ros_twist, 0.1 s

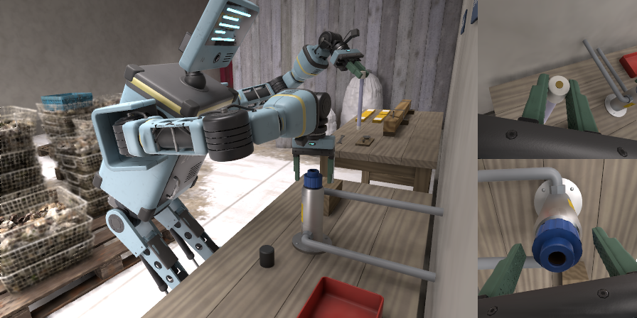R 525 -63 219, 1 0 -100, -100 -1 -1, 80. L 629 331 477, 61 -54 -58, -67 -75 -1, 22. Base. Camera 659 -931 566, -37 88 -31, 93 37 -5

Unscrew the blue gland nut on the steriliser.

right_twist: {linear: {x: -0.001, y: -0.003, z: -0.007}, angular: {x: 0.00, y: 0.00, z: 0.00}}
right_gripper: {position: 0.080}
left_twist: {linear: {x: 0.000, y: 0.000, z: 0.000}, angular: {x: 0.00, y: 0.00, z: 0.00}}
left_gripper: {position: 0.016}
cmd_vel: {linear: {x: 0.000, y: 0.000}, angular: {z: 0.00}}
